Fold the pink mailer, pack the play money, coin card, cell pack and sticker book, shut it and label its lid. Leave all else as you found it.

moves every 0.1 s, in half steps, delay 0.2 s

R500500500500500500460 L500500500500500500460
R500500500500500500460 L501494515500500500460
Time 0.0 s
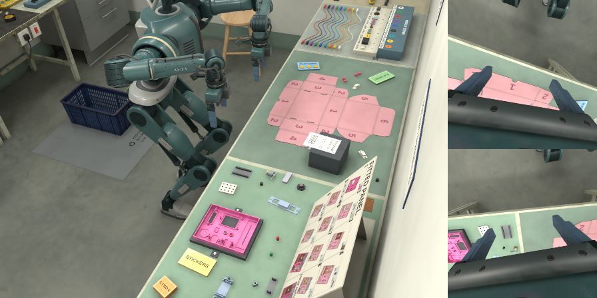C542 R480728548499600500530500595110e406674540 L523740631500600500529500596110e530695705

R500500500500500500460 L504486537500500500460
R500500500500500500460 L508476562500500500460
R500500500500500500460 L508470579500500500460
R500500500500500500460 L509466588500500500460
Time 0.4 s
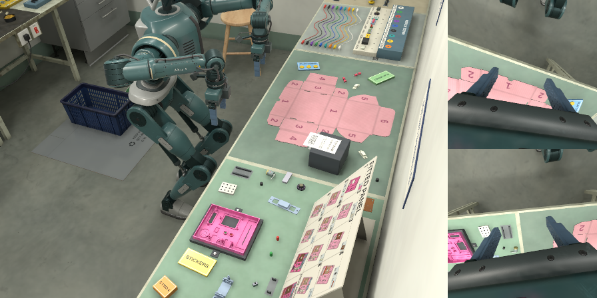C542 R480728548499600500530500595078e406674540 L524737639500600500529500596079e531694713

R500500500500500500460 L510466593502502501460e491482586
R500500500500500500460 L510466591502502501460e482466587
R500498500500500500460 L508466590502500501460e477472589
R500498500500500500460 L508464590502500501460e474484584
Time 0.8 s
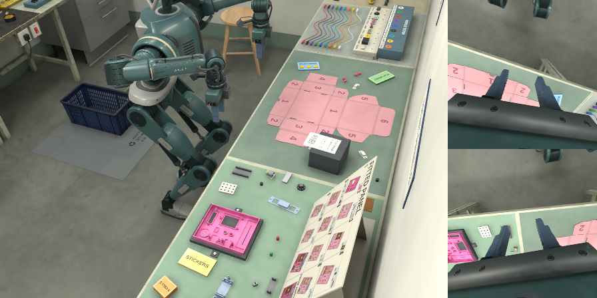C542 R480728548499600500530500595042e406674540 L527729659500600500530500595043e529690732

R500500500500500500467 L510466591502500501466e467480582
L510470580e465482575
L504476565e469488557
L502484541e482498534
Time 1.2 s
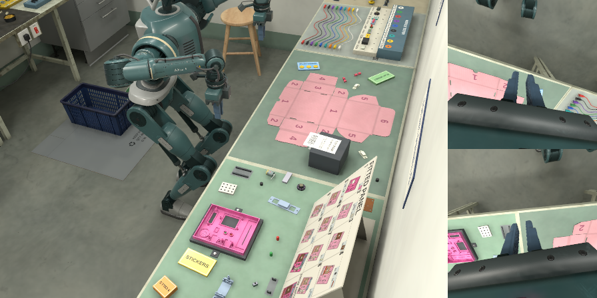C542 R480728548499600500530500595006e406674540 L529722678500600500530500595007e522686750

L503494516e494500511
hold
hold
hold
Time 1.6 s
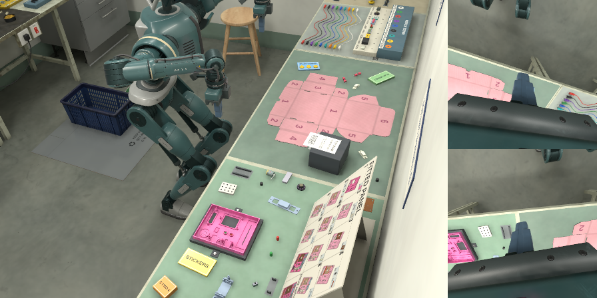C542 R480728548499600500530500595000e406674540 L529720684500600500530500595000e520686755

hold
R498500499500502500500
R496502499503504499500
R495502496503506497500
R491502495503508497500e486514497
R489504494505510498500e484514498
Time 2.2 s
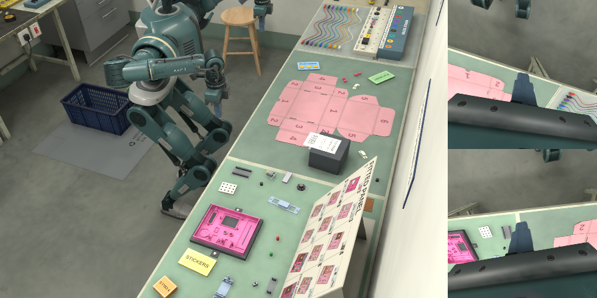C542 R480729548500600501532499595000e404676539 L529720684500600500530500595000e520686755

R489506494508512496500e482522496
R491506497510512497500e481528493
R490508499512512496500e481534493
R493512502512514496500
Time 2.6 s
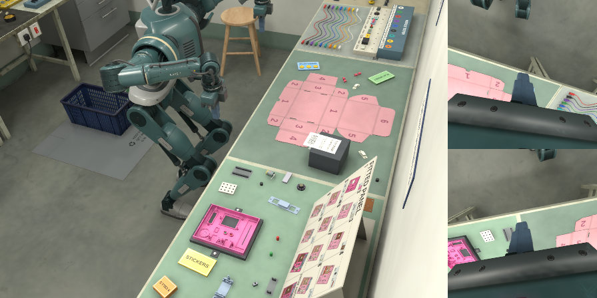C542 R477729546503600506539493592000e401681538 L529720683500600500530500595000e520685755

R496514505514514496500
R499514510517512495500e491552490
R504516514517510495500e495556490
R508516520517508495500e503554491
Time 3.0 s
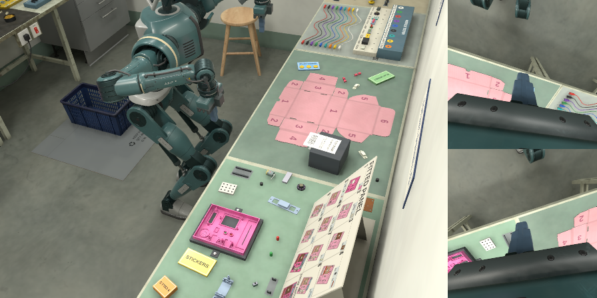C542 R476732547508598516548483586000e397690536 L529720684500600500530500595000e520686755

R513516528516506497500e514552490
R520512535516504497500e523550489
R525510538517500500500e529554491 L500500500
R529506544515498499500e539548491 Le500498500
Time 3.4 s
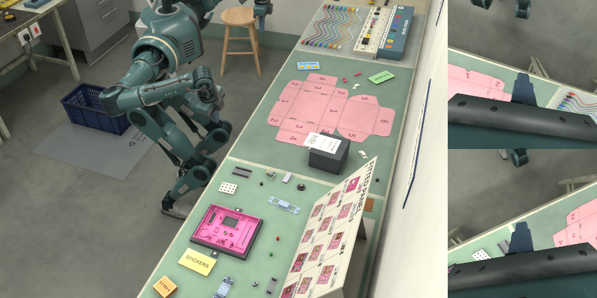C542 R479735552512595527552471580000e400702534 L529720683500600500530500595000e520686755

R531502549513496500500e548536491
R534496554509492499500e555532494
R536492555506490500500e559526495
R535490557504488501500e565516497
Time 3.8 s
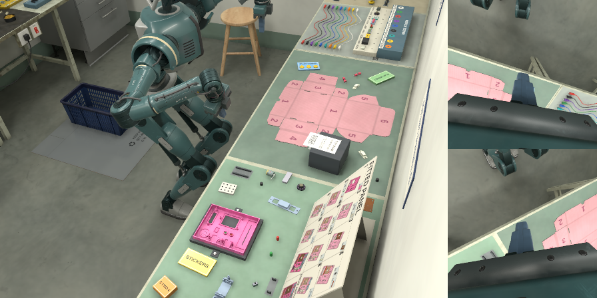C542 R485736562512592538550462578000e410711533 L529720683500600500530500595000e520685755

R533484556499488502500e570500499
R529482555495488502500e565492502
R526478554492488504500e568486505
R522478550490488503500e562476505
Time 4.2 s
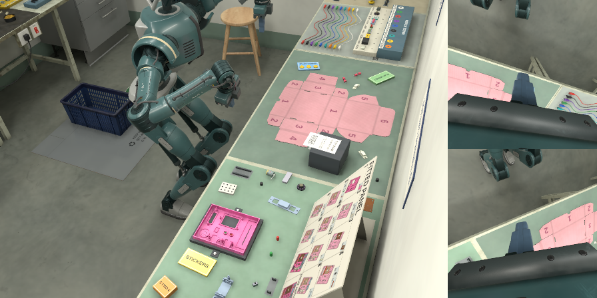C542 R493734575507592539543462582000e425712532 L529720683500600500530499595000e520685755

R519478547487488502500e559472508
R515476541485490501500e557464512
R513478536483490500500e548458513 Le500496500
R510480531480492502500e542458513
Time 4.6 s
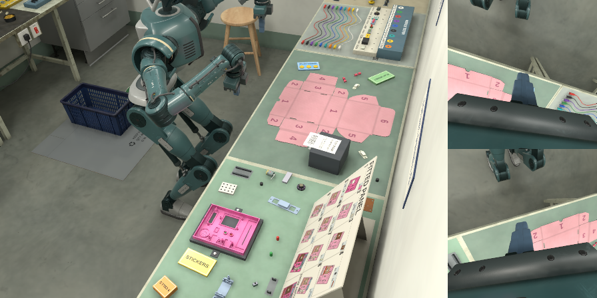C542 R498729586502595531536471588000e439706534 L529720683500600500530500595000e520685755

R508480526480494502500e539456516
R507482522483496500500e531458515
R505484517484498498500e524462515
R504484512484498498500e524464517
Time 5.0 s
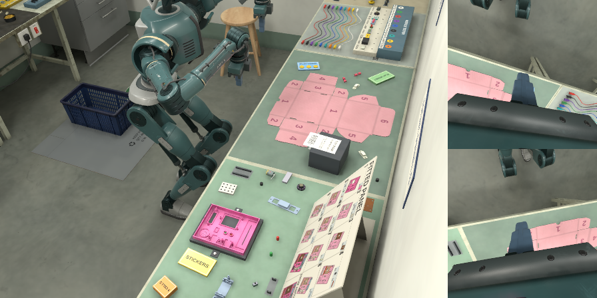C542 R500724592499599516531485594000e448696538 L529720684500600500530499595000e520685755

R503486510485498499500e518468515
R502490507487500500500e511474510
R501492504490500499500e509478510
R501494504494500500500e506484506
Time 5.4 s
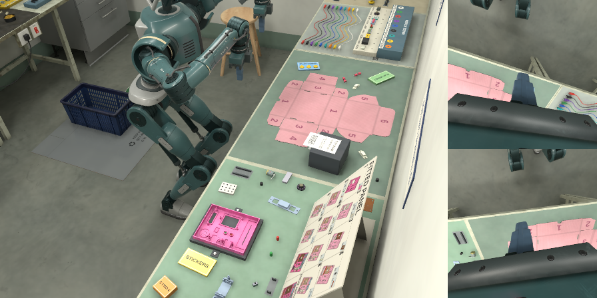C542 R501721594500600505530496595000e452689541 L529720684500600500530500595000e520685755

R501496503e501490503
R502498501498500499500
hold
hold
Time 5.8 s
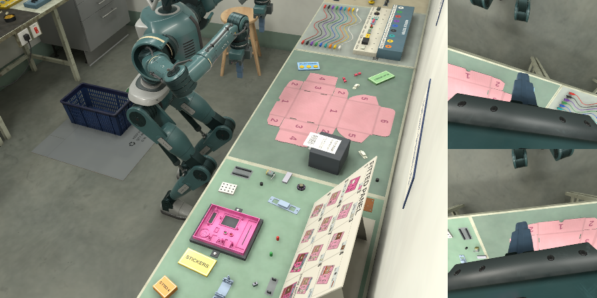C542 R501720595500600500531500595000e453686542 L529720683500600500530500595000e520685755

hold
B506501497
B519502491
B535503485
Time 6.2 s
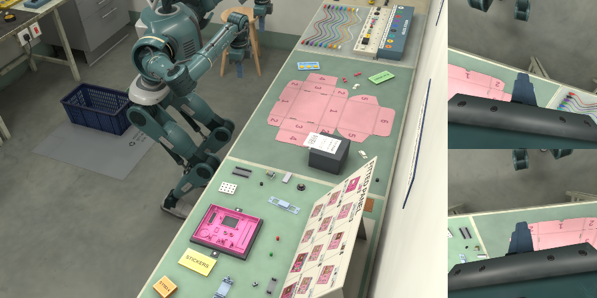C542 R501720595500600500531500595000e453686541 L530720683500600500530500595000e521685754

B547504480
B554505477
B555506476
B551505478
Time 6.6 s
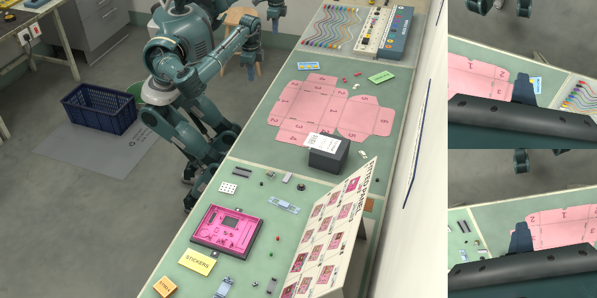C542 R516720586500600500536500593000e465686536 L549720673500600500536500593000e545685744

B542504482
B529503487
B514501493
hold
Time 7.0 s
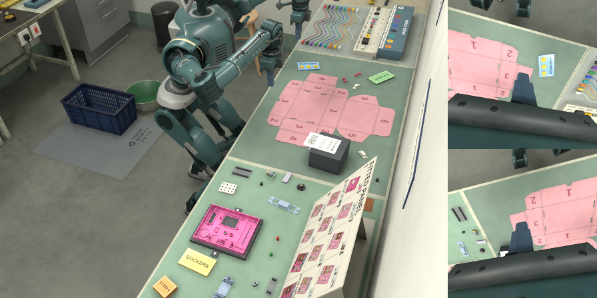C542 R530720577500600500542500591000e476686530 L569720661500600501541500591000e568685733

hold
hold
hold
hold
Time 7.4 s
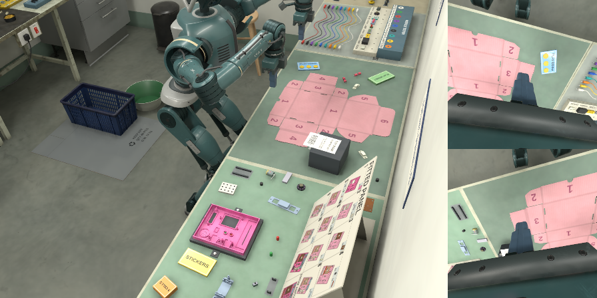C542 R530720576500600500542500591000e476686529 L569720661500600500541500591000e568685732

hold
R500530500 L500528500
R499562497 L501560498
R499590496 L503588497
R499604496 L503602497
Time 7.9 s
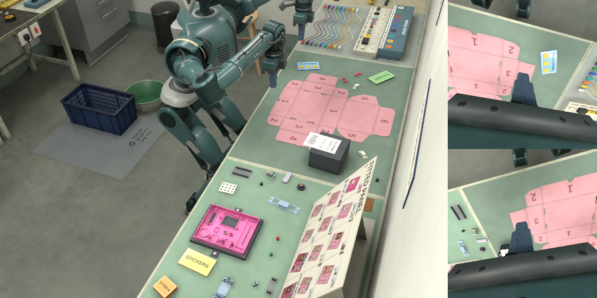C542 R530725576500600500542500591000e475690528 L569724661500600500541499591000e569688733

R499612496500498500500 L503610499
R498612493e490542492 L503608499e502540505
R498608495e493540495 L503602497497500501500
R499594497e497536497 L501592496
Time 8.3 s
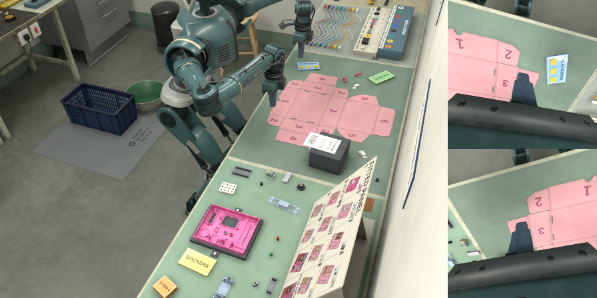C542 R530748575500600500541500591000e473700526 L569747660500600501541499591000e570698734

R499568497 L501568498
R501542498 L500540500
R500518500 L500516500
R500504500
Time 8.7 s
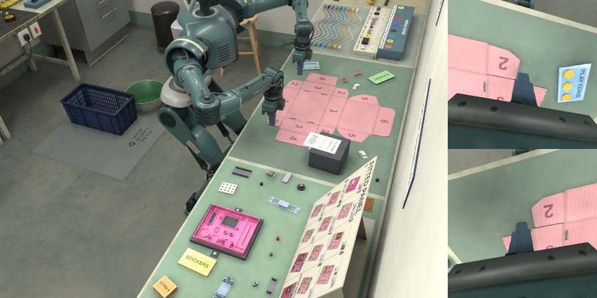C542 R530766575500600500541500591000e473706526 L570765660499600500541500591000e570705734

hold
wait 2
R501508503 L501508504500498500500
R502518505 L501516509
R501518504 L500518506
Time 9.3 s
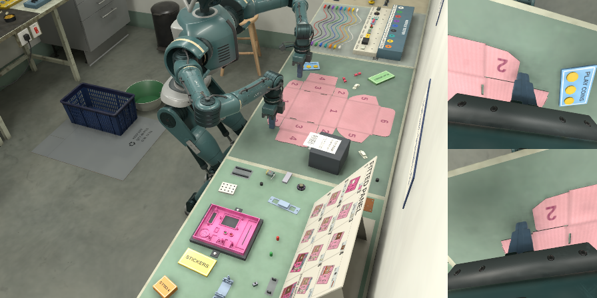C542 R530767575500600500541500591000e473707526 L570766660500600500541500591000e570705735

R499514502 L500514500
R500510500 L501510498
R500512500 L500508500
hold
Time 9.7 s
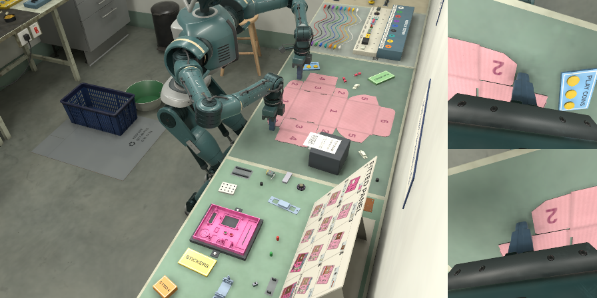C542 R530770575500600500541500591000e474708526 L570770661500600500541500591000e570707735

hold
L500506500
L500508500
hold
hold
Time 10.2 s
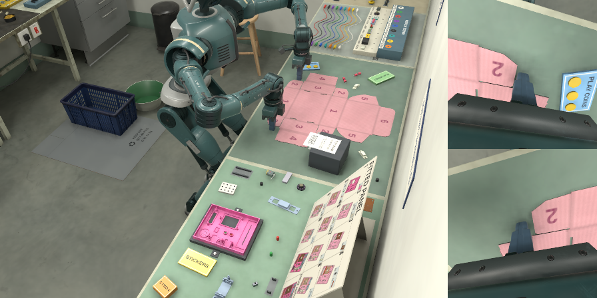C542 R530770575500600500541500591000e474708526 L570770661500600500541500591000e570707735

R499506502 L502504501
R499500504 L504498499500502500500
R502498507 L501498496
R504498512 L497498490500500500500
R506498513 L494500487
R504500512 L496500488
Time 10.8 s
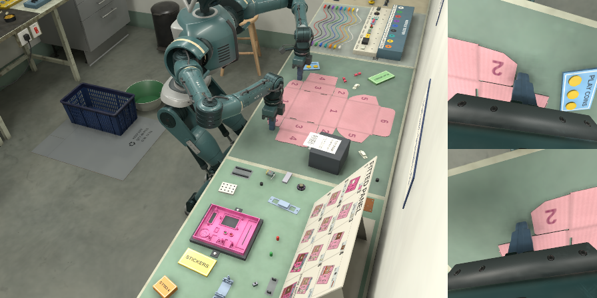C542 R530770576500600500541500591000e475708526 L570770660500600500541500591000e570707734

R504500508 L496500492
hold
hold
R502494505 L498494493
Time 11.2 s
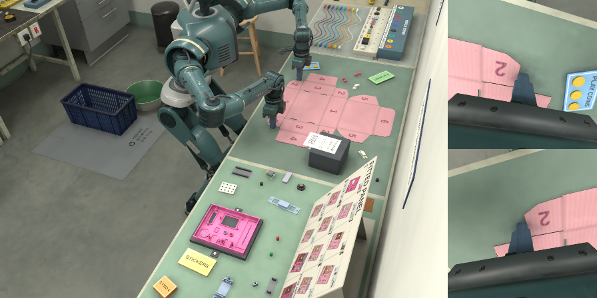C542 R531770578500600499541501591000e476708527 L569770659500600501541499591000e571707733

R502488507 L498488493
R504482508 L496480492
R505478510 L494476492
R504474512 L494476487
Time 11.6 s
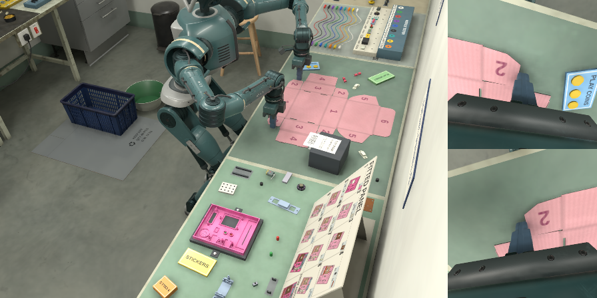C542 R531768578500600499541501591000e477707527 L569768659500600501541499591000e571706733

R505474515 L493474485
R508474520 L492474480
R508478520 L491478482
R500502500 L500500500
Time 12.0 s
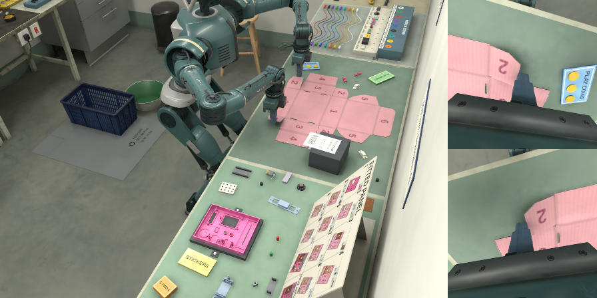C542 R532762579500600499541501591000e479705528 L569763657500600501541499591000e572704731

R490526480 L508526520e491508526
R490540480 L510540520e492510523
R495538490 L505538510
R500522500 L499522497
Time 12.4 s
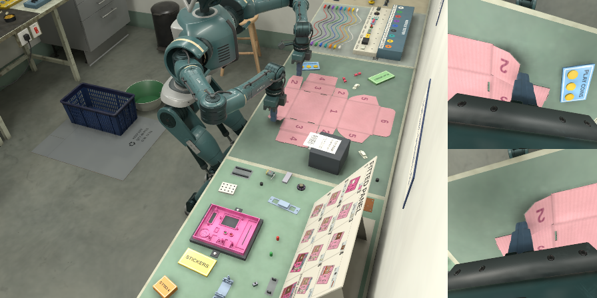C542 R531764578500600500541500591000e476706527 L569764659500600500541500591000e571705734

R504500508 L495500490
R507478515 L493478485
R511464523 L491464478
R516462533505500498500e525478509 L486462467495500502500e506492483
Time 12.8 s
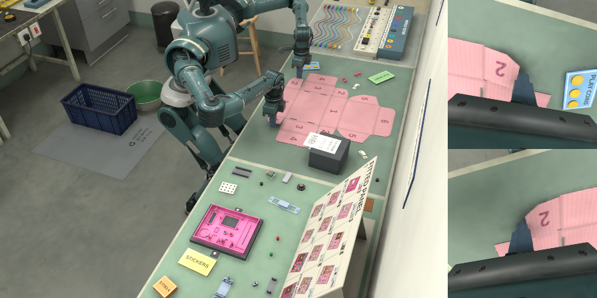C542 R531767578500600500541500591000e477707527 L569767658500600500541500591000e571705732

R519468543510500497500e514486507 L482468460490502505500e508488477
R522478550512500496500e528494512 L479480452490502505500
R524490553510500495500 L478490448490500505500
R522494550511500493500 L479492450490500505500
